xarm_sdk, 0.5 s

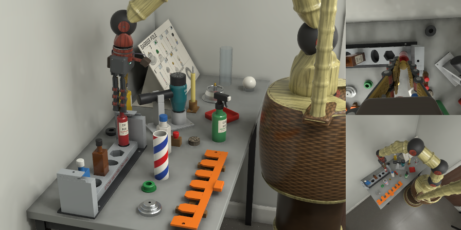R 584 344 182, 8 2 -100, 18 -98 -1, 18. Camera -294 1675 874, 42 -81 -42, -89 -45 -2
arm.set_servo_cartesian([583.9, 344.3, 182.1, -179.4, -4.7, 10.2])
arm.set_gripper_position(115)

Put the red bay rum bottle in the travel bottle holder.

arm.set_servo_cartesian([584.5, 344.7, 170.6, -179.7, -4.8, 10.3])
arm.set_gripper_position(3)
